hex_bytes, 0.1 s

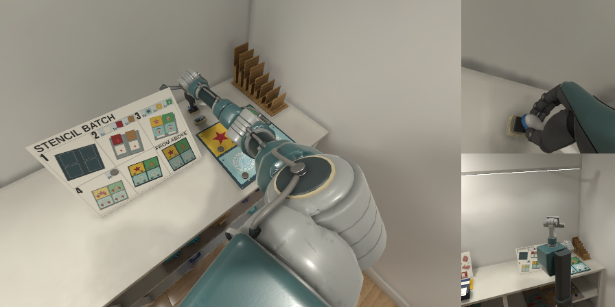R -185 623 686, 0 100 0, -23 0 97, 16, tips 17 28 124, 23 59 126, 6 58 125, -11 43 56, -22 42 51. Base. Head -49 57. Camera 672, 0 84 54, 100 0 0

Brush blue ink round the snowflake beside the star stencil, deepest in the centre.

7FF7FC828800800800FDC800800800800800800800800800800800800800800800800800800800800
